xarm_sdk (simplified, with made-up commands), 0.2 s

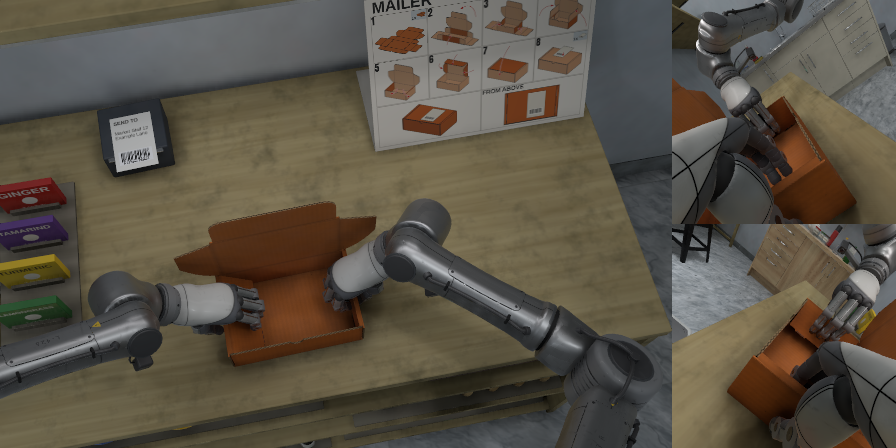R 569 -181 27, 1 0 -100, -8 100 0, 3, tips 18 44 131, 23 64 133, 6 63 133, -11 62 131. L 559 29 48, 0 -21 -98, -2 98 -21, 45, tips 14 -20 134, 24 -81 135, 7 -81 135, -11 -82 131. Base. Camera 162 -68 1298, 40 -8 -91, -20 -98 0
right.set_servo_cartesian([569.3, -181.0, 27.0, 180.0, 0.4, -175.2])
right.set_gripper_position(28)
right.move_thumb(17.7, 44.0, 131.2)
right.move_index(23.2, 63.8, 133.3)
right.move_middle(6.2, 63.5, 133.5)
right.move_ring(-11.4, 62.5, 130.8)
left.set_servo_cartesian([558.9, 28.5, 48.0, -168.1, -0.1, -179.0])
left.set_gripper_position(369)
left.move_thumb(13.5, -19.8, 134.3)
left.move_index(24.2, -81.3, 135.3)
left.move_middle(6.5, -80.7, 135.1)
left.move_ring(-11.2, -81.7, 131.2)
base.move(0.0, 0.0, 0.0)

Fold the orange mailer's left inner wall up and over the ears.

right.set_servo_cartesian([569.1, -181.4, 24.2, 180.2, 0.4, -175.1])
right.set_gripper_position(0)
right.move_thumb(19.8, 66.6, 120.6)
right.move_index(21.8, 47.8, 126.4)
right.move_middle(6.1, 58.2, 131.2)
right.move_ring(-11.3, 60.8, 130.4)
left.set_servo_cartesian([559.5, 26.5, 37.5, -175.7, 0.0, -179.1])
left.set_gripper_position(365)
left.move_thumb(13.1, -20.0, 134.3)
left.move_index(24.3, -80.9, 135.7)
left.move_middle(6.0, -79.3, 135.1)
left.move_ring(-11.2, -82.2, 131.2)
base.move(0.0, 0.1, 0.0)
